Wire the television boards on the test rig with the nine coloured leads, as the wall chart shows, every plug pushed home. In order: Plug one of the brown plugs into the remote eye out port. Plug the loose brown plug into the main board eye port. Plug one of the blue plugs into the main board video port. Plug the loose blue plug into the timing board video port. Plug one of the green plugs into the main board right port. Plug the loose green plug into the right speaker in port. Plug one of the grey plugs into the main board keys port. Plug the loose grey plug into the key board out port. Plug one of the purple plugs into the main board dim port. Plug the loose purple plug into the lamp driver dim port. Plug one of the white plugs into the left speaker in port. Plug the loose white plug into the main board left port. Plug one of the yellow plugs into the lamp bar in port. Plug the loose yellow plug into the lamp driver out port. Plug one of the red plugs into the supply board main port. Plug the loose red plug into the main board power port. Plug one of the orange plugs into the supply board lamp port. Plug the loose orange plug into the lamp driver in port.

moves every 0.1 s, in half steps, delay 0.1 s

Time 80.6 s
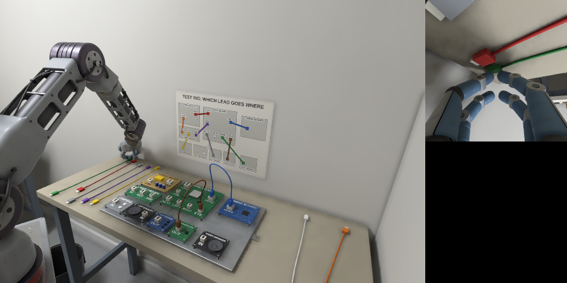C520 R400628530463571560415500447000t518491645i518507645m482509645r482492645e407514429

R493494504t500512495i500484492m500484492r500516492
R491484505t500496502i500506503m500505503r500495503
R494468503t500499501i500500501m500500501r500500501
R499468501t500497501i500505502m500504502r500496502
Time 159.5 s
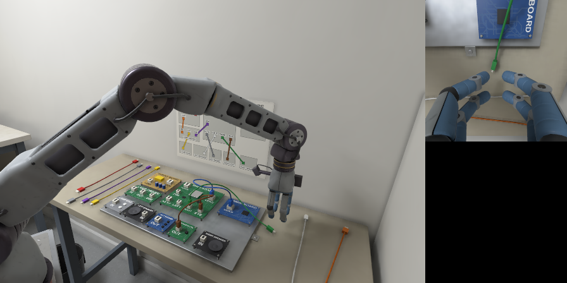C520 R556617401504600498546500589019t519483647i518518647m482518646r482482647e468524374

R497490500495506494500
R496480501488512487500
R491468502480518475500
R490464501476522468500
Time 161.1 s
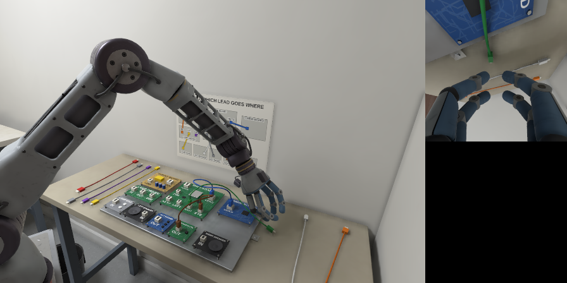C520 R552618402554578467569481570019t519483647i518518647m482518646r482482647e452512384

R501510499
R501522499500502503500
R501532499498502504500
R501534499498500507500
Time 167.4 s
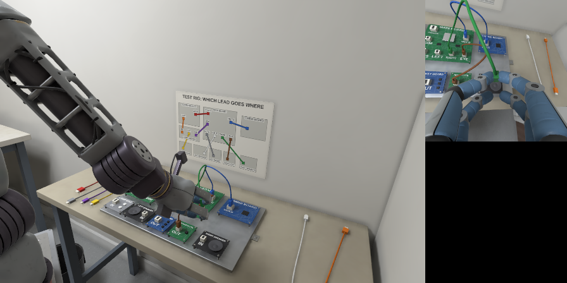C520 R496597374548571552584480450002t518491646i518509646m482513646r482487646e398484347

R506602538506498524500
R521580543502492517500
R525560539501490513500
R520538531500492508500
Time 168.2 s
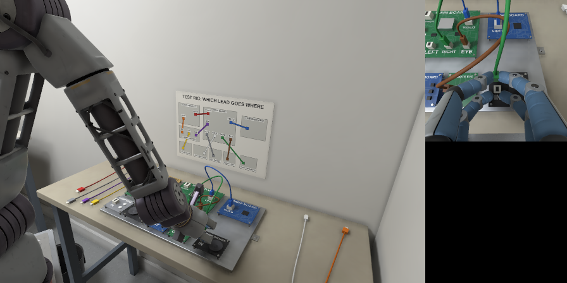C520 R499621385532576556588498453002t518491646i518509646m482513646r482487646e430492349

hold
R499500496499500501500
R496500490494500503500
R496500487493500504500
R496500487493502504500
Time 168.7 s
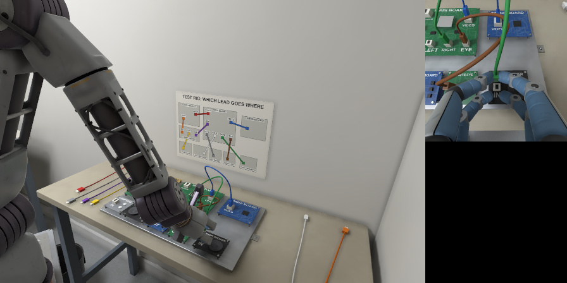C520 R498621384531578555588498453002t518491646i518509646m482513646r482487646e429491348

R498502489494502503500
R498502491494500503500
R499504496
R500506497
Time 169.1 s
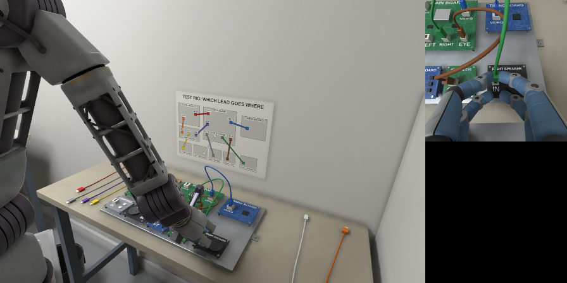C520 R498621381529581551588498452002t518491646i518509646m482513646r482487646e428491348

R500508500
R500510500499500501500
R499508501494500503500
R499506499488500505500
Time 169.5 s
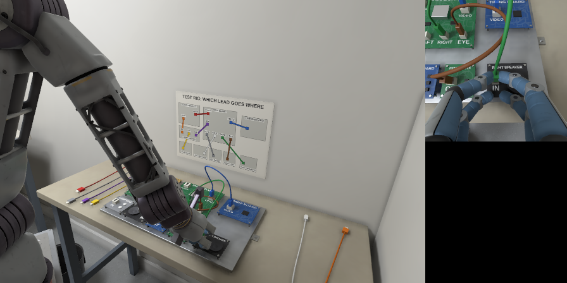C520 R498623381529581551588499452002t518491646i518509646m482513646r482487646e429491349

R499504499486500508500
R499506499483500511500
R499508499483500511500
R497510497483500511500
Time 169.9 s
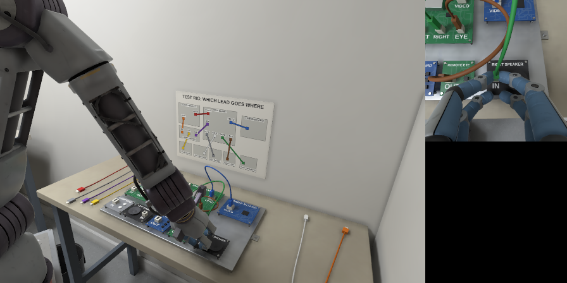C520 R497623381525587542588498452002t519492645i518510646m482513646r482487646e428491350

R497514497483500511500
R499514499481500509500
R499514499
R499516499
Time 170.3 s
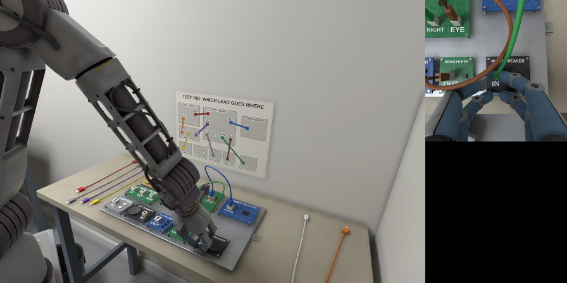C520 R497624381520592533588498453002t519492645i518510646m482513646r482487646e428491353

R499520496497502503500
R500522497
R499522499
R499520499
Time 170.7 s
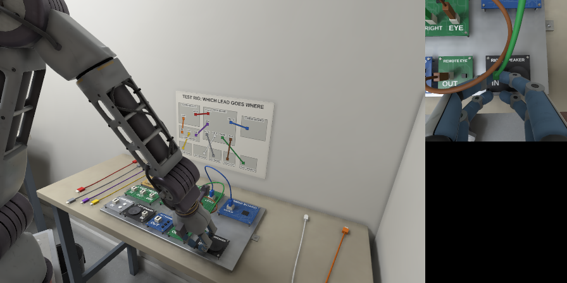C520 R497625381520592533588498452002t519491645i518509646m482513646r482487646e428491353

R499512499
R500504500
hold
hold
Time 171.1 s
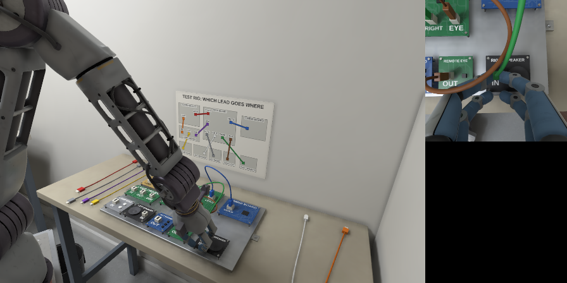C520 R497624381519593532588498452002t519491645i518509646m482513646r482487646e428491353

R500506497
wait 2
Rt500519490i500471484
Rt499500500i500499500
Rt500499500i500500501m500501500r500499500
Ri500501500
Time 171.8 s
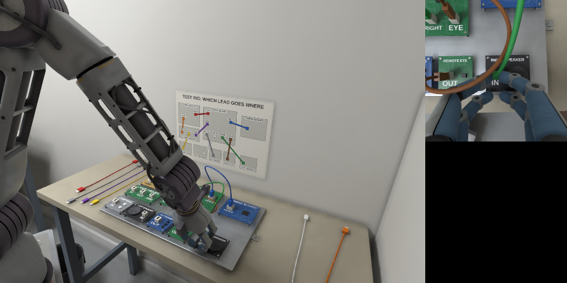C520 R497624380519593532588498452005t519489646i518510647m482513646r482487646e428491353

Rt500500499m500502500r500498500
Ri500501499m500502500r500498500
Rt500497499i500503499m500504500r500496500
Ri500504499m500503500r500497500
Ri500503500m500502500
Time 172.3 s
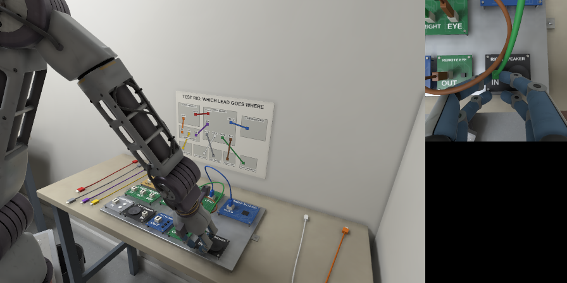C520 R497625380519593531588498452009t519487645i518512646m482515646r482485646e428491353

Rt500499501i500503500
R499492499t499498501i500503500
R495480494t499498501m500501500
R492460488503500500500t499498501
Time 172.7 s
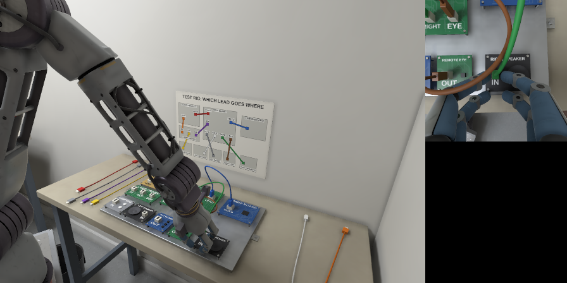C520 R497625380519593531588498452015t519484646i518515646m482517646r482483646e428491353

R488444481i500501501
R485424475503500500500
R483408470
R483396470
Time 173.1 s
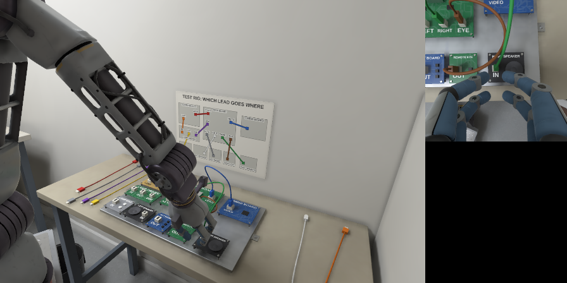C520 R495614377519593533588499452019t518482646i518518647m482518646r482483646e417487350

R484390474499500501500
R489392483497500500500
R495398491
R497412497
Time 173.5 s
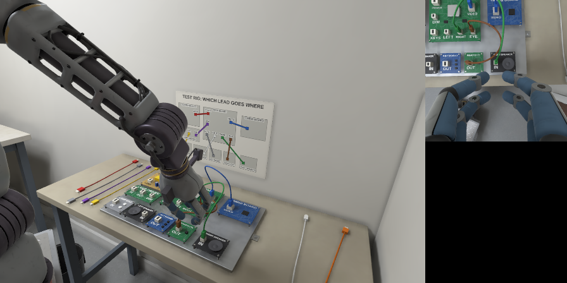C520 R492592372519593532588499452019t518482646i518518647m482518646r482483646e399484348

R500426500499498501500
R500450500
R501476501
hold
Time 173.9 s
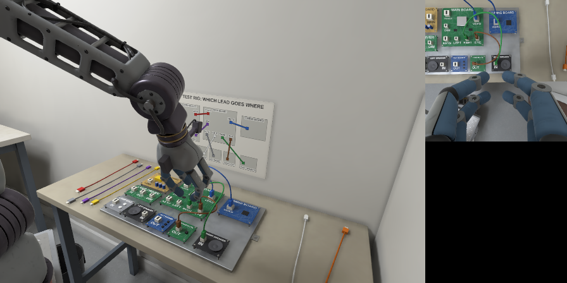C520 R491577371519593531588498452019t518482646i518517647m482518646r482483646e391483348

hold
hold
R500500500
R500492500
R499474499e496482498
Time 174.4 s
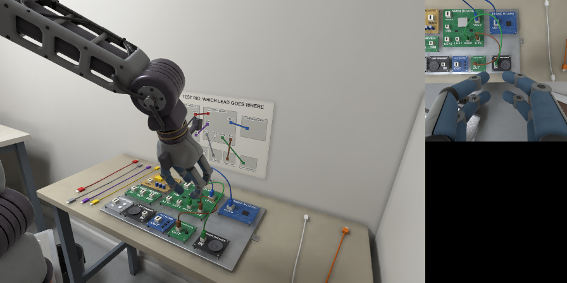C520 R491576371519593531588498453019t518482646i518517647m482518646r482483646e391483348

R499456499e496464496
R497444497e495452494
R500452500e497454494
R500456500e500456494
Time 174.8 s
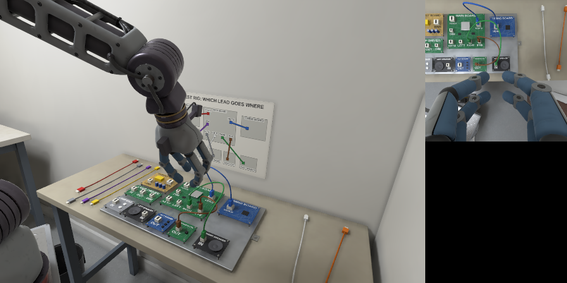C520 R491567371519593531588498453019t518482646i518517647m482518646r482483646e390478347

R501460501e503456494
R501466501e505456493
R501482501e506470495
R501496501
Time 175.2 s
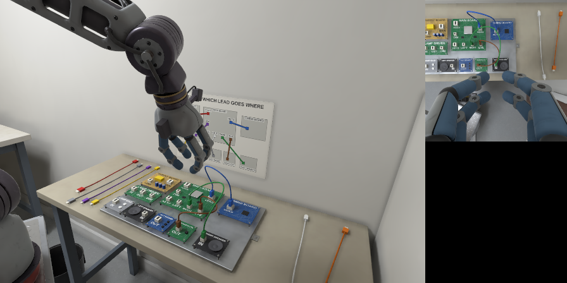C520 R491560371519593531588498452019t518482646i518517647m482518646r482483646e390469346

hold
hold
hold
hold
R494504514492492500500t500497500i500503500m500503500r500496500
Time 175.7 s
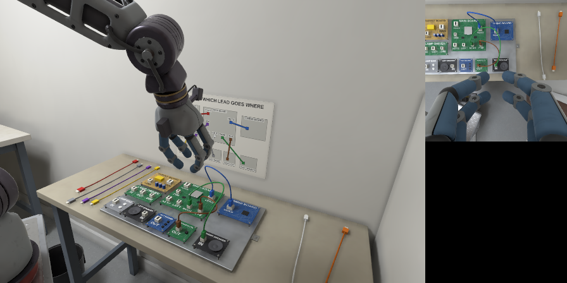C520 R491560371519593531588498453019t518482646i518517647m482518646r482483646e391467346

R486508532482480498500
R475514556473466495500r500497500
R469518570466456493500
R459524592457442488500
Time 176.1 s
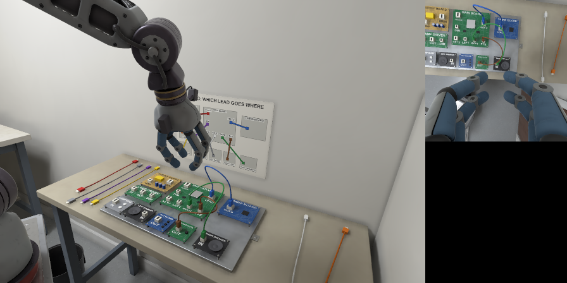C520 R489561377517596524593492464024t518480646i518520647m482520646r482479646e391467346

R455528607453432484500
R449530615451426480500
R447532617453424475500
R446534621456420470500
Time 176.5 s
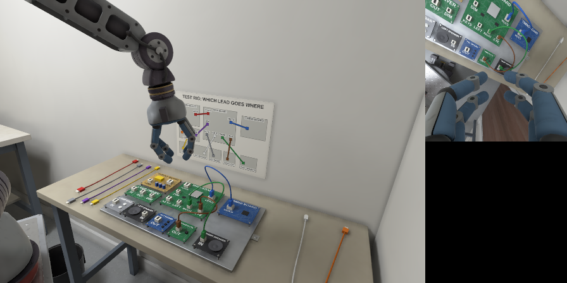C520 R480567396522598501597478512025t518480646i518520647m482521646r482479646e392468349

R444536625459418467500
R438536628463418466500
R435538630466418463500
R432538630472418463500
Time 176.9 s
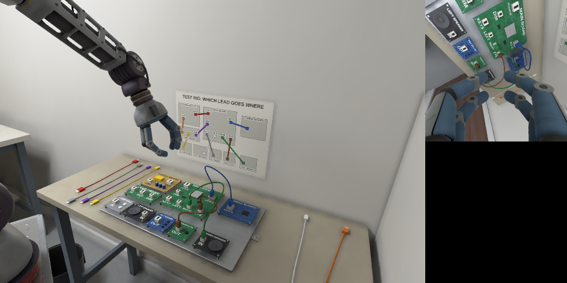C520 R469574421546588491568471567025t518480646i518520647m482521646r482479646e395469359

R432540630475418464500
R431540629480420467500
R431542629484422468500
R433542627490426471500
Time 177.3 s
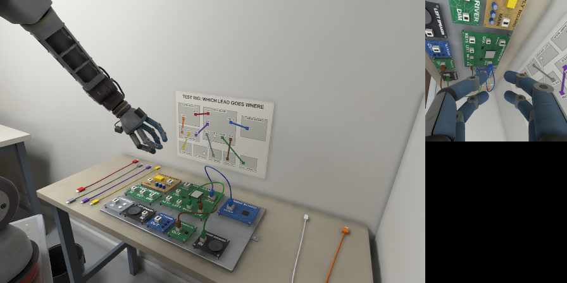C520 R455581448568573509513476596025t518480646i518520647m482521646r482479646e394472374

R434544626491428473500
R433542625494432476500
R433542625495434480500
R434546623498436483500
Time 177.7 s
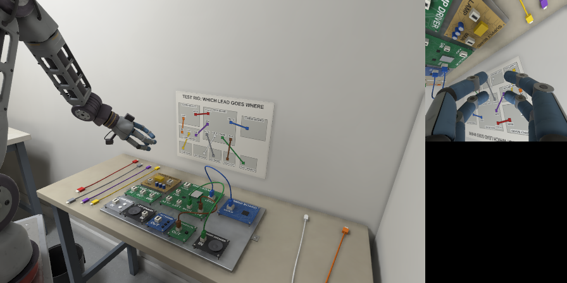C520 R441590474569561539462485591025t518480646i518520647m482521646r482479646e390477390

R437550621498438486500
R443562610498442489500
R454572597496446490500
R467578574493456493500
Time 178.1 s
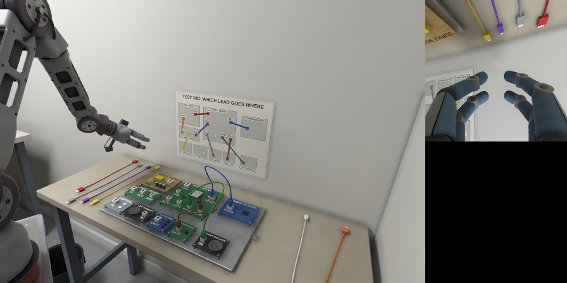C520 R426600499554555564427494568025t518480646i518520647m482521646r482479646e389486406

R480574549492466497500
R492558529494478500500
R498540518496486498500
R498520510499492499500
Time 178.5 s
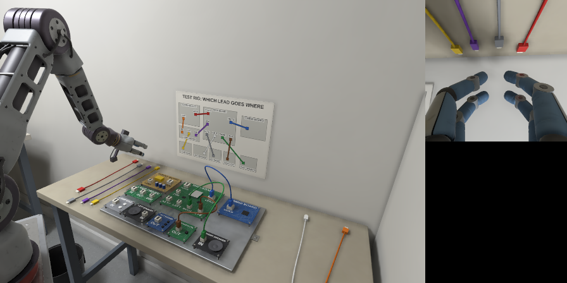C520 R420615510539557572412499547025t518480646i518520647m482521646r482479646e392496418

hold
hold
hold
hold
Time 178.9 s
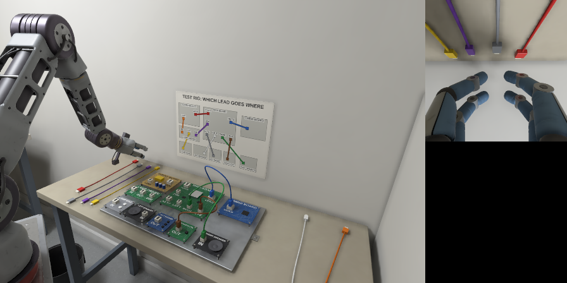C520 R420617511536557573410500544025t518480646i518520647m482521646r482479646e392498420

R499512499500504500500
R497524497501506501500
R494536497500508503500
R494536497500508503500
R496540498501508501500
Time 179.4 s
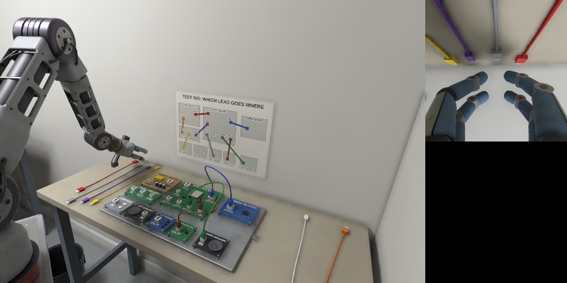C520 R419621511538557572412499547025t518480646i518520647m482521646r482479646e392500422

R499538499501506501500
R499530499
R499518499
hold
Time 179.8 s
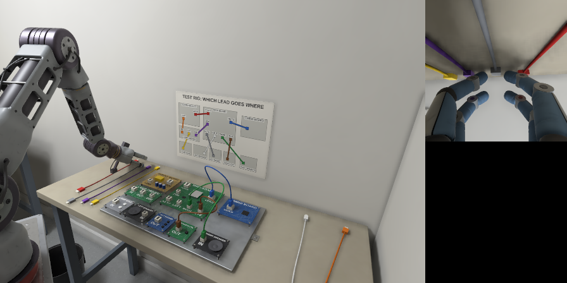C520 R419629511541558571414498551025t518480646i518520647m482521646r482479646e390506427

R500504500
Ri500501500
Rt501499500
hold
R500502500t500503500i500496500m500497500r500503500
Rt500507500i500495500m500494500r500507500
Rt500510500m500490500r500510500
Rt500504500i500494500m500495500r500505500
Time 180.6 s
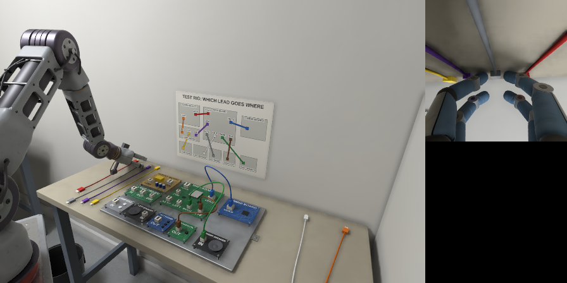C520 R418629511541558571414498551021t518482646i518519647m482519646r482481647e390506427

Rt500504500i500494500m500495500r500505500
Rt500506498i500490497m500492497r500509497
Rt500521490i500471485m500472485r500528485
Rt500531480i500457469m500460470r500540470
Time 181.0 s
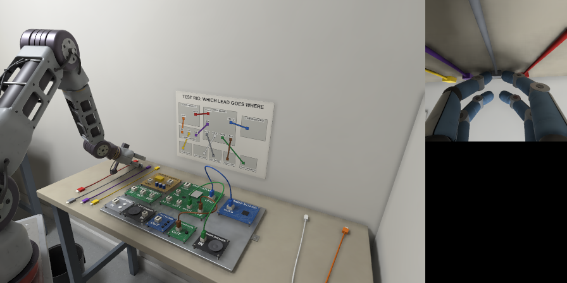C520 R418629511540558571414498551013t518487647i518516647m482511646r482489646e390506427

Rt500529482i500459472m500467476r500533475
Rt500527484i500461475m500470479r500530479
Rt501525485i500462476m500471481r500529480
hold
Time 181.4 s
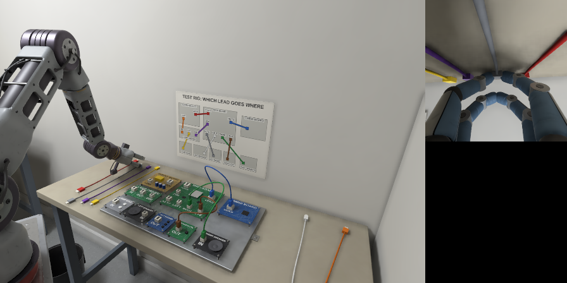C520 R418629511540558571414498551009t518490645i518515646m482505643r482496643e390506427

Rt500525486i500462477r500529481
Rt500529482i500457471m500466476r500534475
R500502500t500534477i500452463m500461468r500539468
R500504500t500534476i500451461m500460467r500540466
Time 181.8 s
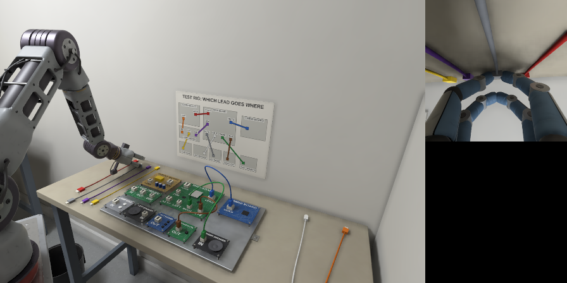C520 R418629511540558571414498551009t518490645i518515646m482505643r482496643e390506427

hold
Ri500451462
hold
hold
Rm500497499r500504498
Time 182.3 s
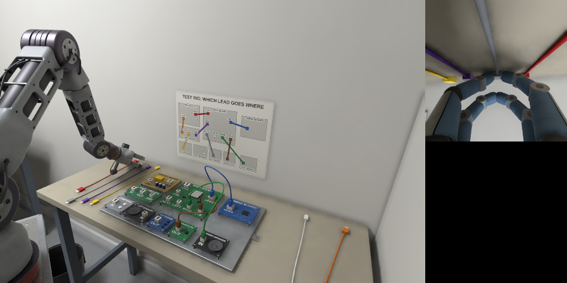C520 R418629511540558571414498551009t518490645i518515646m482505643r482496643e390506428

Rm500515504r500485504
Rm500515503r500485503
Rm500515503r500485503
Rm500511501r500488501
hold
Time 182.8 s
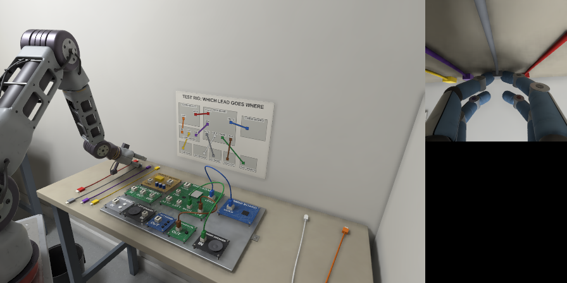C520 R418629511540558571414498551009t518490645i518515646m482519646r482481646e390506428

hold
hold
hold
R500496497
R499486496
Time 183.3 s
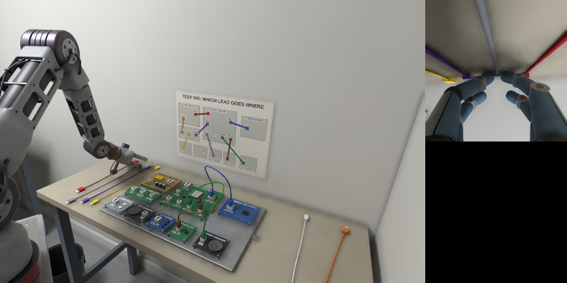C520 R418629511540558571414498551009t518490645i518515646m482524646r482475646e390506428

R498470491501500499500
R495458488504500499500
R494442481504502496500
R495430477506508492500
